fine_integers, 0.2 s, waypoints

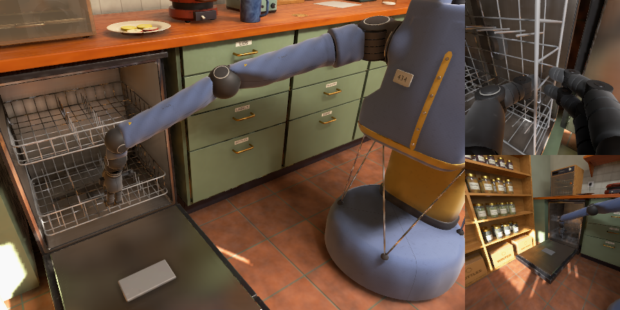R 1001 -697 275, 14 -42 -90, 1 91 -43, 9, tips 0 -15 177, 15 19 178, -15 13 178. Camera 1193 524 1171, -47 -71 -52, -83 55 1
100058,-69653,27526,-316,29344,-6560,881,0,-1547,17696,1517,1870,17835,-1517,1298,17785

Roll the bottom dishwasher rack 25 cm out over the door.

100041,-65646,27583,-325,29359,-6525,736,0,-1562,17625,1517,1852,17825,-1517,853,17843
